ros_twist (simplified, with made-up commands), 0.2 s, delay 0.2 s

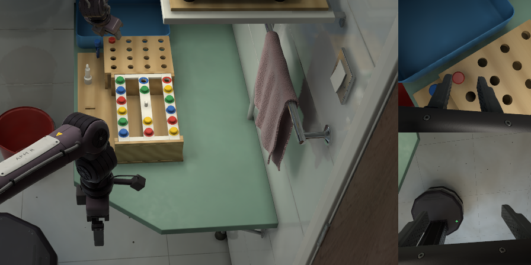R 419 -308 1063, 0 0 -100, 0 -100 0, 110. L 460 535 877, 29 40 -87, 81 -58 0, 37. Base. Camera 445 -1114 2317, 14 64 -76, 99 -10 9

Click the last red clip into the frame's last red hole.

right_twist: {linear: {x: 0.003, y: 0.000, z: -0.001}, angular: {x: 0.00, y: 0.00, z: 0.00}}
right_gripper: {position: 0.110}
left_twist: {linear: {x: -0.001, y: 0.001, z: -0.004}, angular: {x: 0.01, y: 0.01, z: 0.01}}
left_gripper: {position: 0.037}
cmd_vel: {linear: {x: 0.000, y: 0.000}, angular: {z: 0.00}}
